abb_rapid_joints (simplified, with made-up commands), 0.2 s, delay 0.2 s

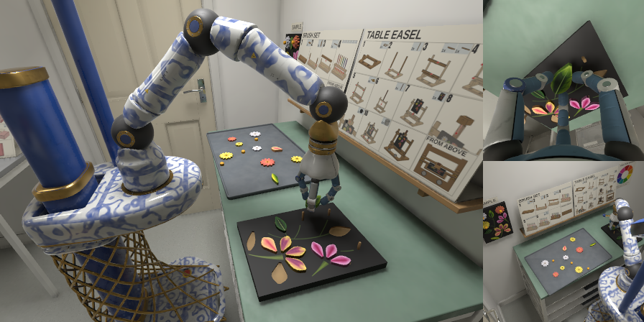R joints 10 40 -27 87 20 58 25, 515 -245 79, -1 1 -100, 38 -92 -1, 34, tips 0 -27 147, 21 11 147, -21 12 146. Torso joints 528. Base. Camera 260 -673 470, 14 86 -49, 98 -20 -6
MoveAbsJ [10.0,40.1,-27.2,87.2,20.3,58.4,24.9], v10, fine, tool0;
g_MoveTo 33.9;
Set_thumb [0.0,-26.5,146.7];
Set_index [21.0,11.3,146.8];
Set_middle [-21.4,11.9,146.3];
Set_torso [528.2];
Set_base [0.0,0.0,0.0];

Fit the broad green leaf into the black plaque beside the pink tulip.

MoveAbsJ [15.0,50.9,-29.7,70.3,25.2,65.0,39.4], v400, fine, tool0;
g_MoveTo 18.3;
Set_thumb [0.0,-23.7,145.8];
Set_index [19.9,9.2,146.2];
Set_middle [-20.6,10.2,145.9];
Set_base [0.0,-0.2,0.0];
